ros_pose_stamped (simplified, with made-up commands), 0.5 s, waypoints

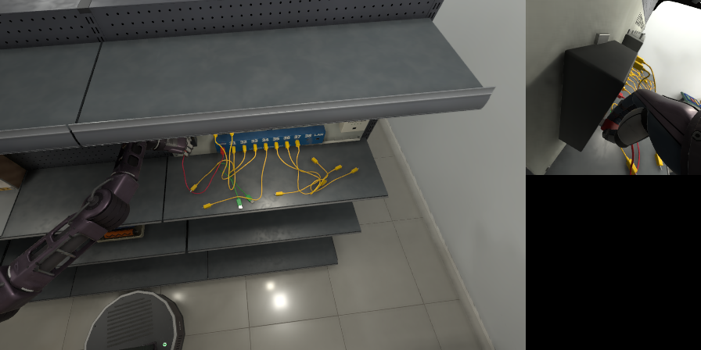R 511 -622 1185, 27 -7 -96, -17 -99 3, 13, tips 12 28 104, 16 53 105, 4 53 105, -10 48 102, -23 49 91. Base. Camera -144 -757 2001, 48 -13 -87, -28 -96 -1
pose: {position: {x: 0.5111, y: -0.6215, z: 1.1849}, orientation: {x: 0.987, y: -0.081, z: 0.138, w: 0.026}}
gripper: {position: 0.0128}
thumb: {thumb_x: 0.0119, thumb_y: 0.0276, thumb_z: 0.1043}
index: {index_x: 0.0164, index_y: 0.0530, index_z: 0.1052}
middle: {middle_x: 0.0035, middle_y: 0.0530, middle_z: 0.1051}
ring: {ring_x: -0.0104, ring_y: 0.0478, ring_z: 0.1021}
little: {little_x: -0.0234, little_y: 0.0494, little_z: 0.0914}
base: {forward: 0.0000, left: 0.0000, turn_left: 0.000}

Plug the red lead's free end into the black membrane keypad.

pose: {position: {x: 0.5153, y: -0.6215, z: 1.1834}, orientation: {x: 0.987, y: -0.080, z: 0.137, w: 0.025}}
gripper: {position: 0.0000}
thumb: {thumb_x: 0.0168, thumb_y: 0.0597, thumb_z: 0.0883}
index: {index_x: 0.0171, index_y: 0.0328, index_z: 0.0972}
middle: {middle_x: 0.0037, middle_y: 0.0409, middle_z: 0.1001}
ring: {ring_x: -0.0104, ring_y: 0.0469, ring_z: 0.1021}
little: {little_x: -0.0234, little_y: 0.0483, little_z: 0.0914}
base: {forward: 0.0000, left: -0.0001, turn_left: 0.000}
